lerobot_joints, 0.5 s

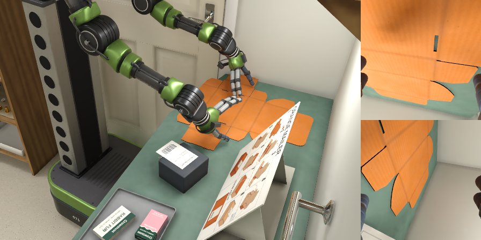R joints -5 25 48 27 -55 -82, 668 -14 96, 35 86 -37, -4 41 91, 126, tips 0 -75 146, 12 74 147, -12 74 147. L joints 1 5 77 -36 -59 -67, 605 262 52, 51 -17 -85, 3 98 -17, 126, tips 0 75 146, 12 -74 147, -12 -74 147. Torso joints 745. Base. Camera 1040 -990 908, -40 67 -62, 85 52 2
{"right_j1.pos": -4.9, "right_j2.pos": 24.9, "right_j3.pos": 47.8, "right_j4.pos": 26.9, "right_j5.pos": -55.3, "right_j6.pos": -81.8, "right_grip.pos": 100, "right_thumb_x.pos": 0.0, "right_thumb_y.pos": -74.9, "right_thumb_z.pos": 145.6, "right_index_x.pos": 11.5, "right_index_y.pos": 73.7, "right_index_z.pos": 146.7, "right_middle_x.pos": -11.5, "right_middle_y.pos": 73.7, "right_middle_z.pos": 146.7, "left_j1.pos": 1.2, "left_j2.pos": 5.4, "left_j3.pos": 76.9, "left_j4.pos": -35.6, "left_j5.pos": -58.7, "left_j6.pos": -66.8, "left_grip.pos": 100, "left_thumb_x.pos": 0.0, "left_thumb_y.pos": 75.4, "left_thumb_z.pos": 145.6, "left_index_x.pos": 11.5, "left_index_y.pos": -73.7, "left_index_z.pos": 146.8, "left_middle_x.pos": -11.5, "left_middle_y.pos": -74.1, "left_middle_z.pos": 146.5, "t1.pos": 744.9, "forward.pos": 0.0, "left.pos": 0.0, "turn_left.pos": 0.0}

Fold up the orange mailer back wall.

{"right_j1.pos": -5.6, "right_j2.pos": 26.3, "right_j3.pos": 42.3, "right_j4.pos": 28.1, "right_j5.pos": -51.5, "right_j6.pos": -83.6, "right_grip.pos": 100, "right_thumb_x.pos": 0.0, "right_thumb_y.pos": -74.8, "right_thumb_z.pos": 145.6, "right_index_x.pos": 11.5, "right_index_y.pos": 73.6, "right_index_z.pos": 146.8, "right_middle_x.pos": -11.5, "right_middle_y.pos": 73.6, "right_middle_z.pos": 146.8, "left_j1.pos": 4.2, "left_j2.pos": 12.6, "left_j3.pos": 64.5, "left_j4.pos": -35.2, "left_j5.pos": -56.0, "left_j6.pos": -67.0, "left_grip.pos": 100, "left_thumb_x.pos": 0.0, "left_thumb_y.pos": 75.3, "left_thumb_z.pos": 145.7, "left_index_x.pos": 11.5, "left_index_y.pos": -73.7, "left_index_z.pos": 146.9, "left_middle_x.pos": -11.5, "left_middle_y.pos": -74.1, "left_middle_z.pos": 146.5, "t1.pos": 745.0, "forward.pos": 0.1, "left.pos": 0.0, "turn_left.pos": 0.0}
